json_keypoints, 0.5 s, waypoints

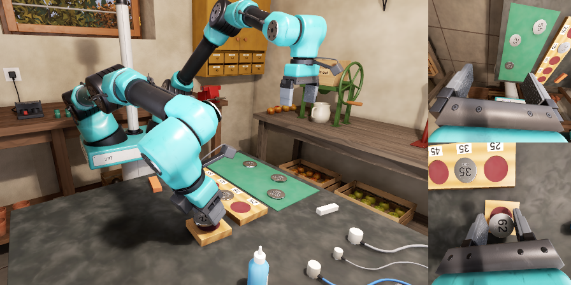R 830 -81 898, -10 49 -87, 98 20 0, 49. L 720 300 1085, 0 0 -100, 0 -100 0, 94. Camera 1237 -327 1221, -79 51 -34, 53 85 1
{"right": {"points": [842.3, -139.5, 1002.0, 795.9, -87.9, 898.1, 863.6, -73.9, 897.8]}, "left": {"points": [720.2, 300.0, 1204.5, 720.2, 243.0, 1084.5, 720.2, 357.0, 1084.5]}}

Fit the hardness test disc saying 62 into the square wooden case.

{"right": {"points": [840.7, -132.4, 986.2, 798.6, -74.1, 885.8, 855.4, -62.4, 885.5]}, "left": {"points": [720.1, 300.3, 1204.5, 720.1, 243.3, 1084.5, 720.1, 357.3, 1084.5]}}
